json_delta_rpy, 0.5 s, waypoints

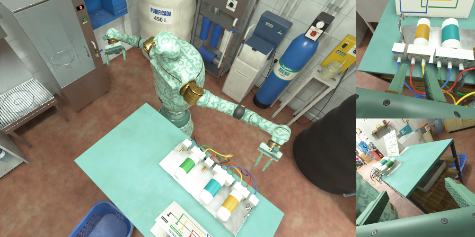R 331 -286 217, 33 89 -31, 86 -41 -29, 110. L 11 773 191, 66 30 -69, 22 -95 -21, 33. Base. Camera 636 741 1186, -36 -38 -85, -82 56 9

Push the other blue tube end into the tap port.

{"done": true}
